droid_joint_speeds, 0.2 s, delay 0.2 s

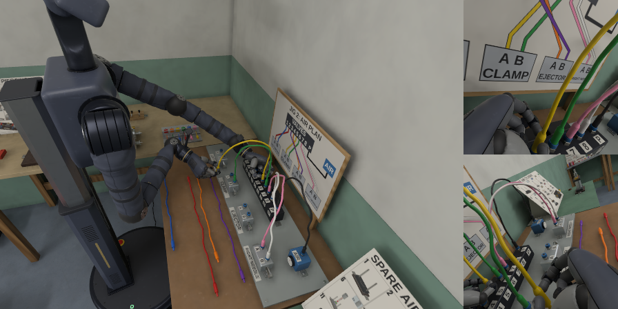R joints -3 -2 -47 105 -73 -103 152, 430 -121 131, 86 -19 -48, -21 -98 0, 0, tips 19 35 106, 19 55 108, 7 44 63, -10 43 56, -22 42 51. L joints 60 -9 -103 26 6 28 129, 602 -212 88, -28 -81 -52, -92 38 -11, 4, tips 19 -33 105, 18 -58 109, 7 -45 62, -10 -43 56, -22 -42 51. Torso joints 786. Base. Camera 97 -815 843, 38 68 -63, 89 -46 4

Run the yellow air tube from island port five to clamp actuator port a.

[0.00, 0.00, 0.00, 0.00, 0.00, 0.00, 0.00, 1.00, 0.000, 0.000, 0.000, 0.000, 0.000, 0.000, 0.000, 0.000, 0.000, 0.000, 0.000, 0.000, 0.000, 0.000, 0.000, 0.04, 0.08, 0.00, 0.12, 0.00, -0.03, 0.02, 0.91, -0.005, -0.002, -0.001, 0.000, 0.000, 0.000, -0.002, 0.002, 0.018, 0.000, 0.007, 0.020, 0.002, 0.003, 0.018, 0.001, 0.000, 0.000, 0.00]
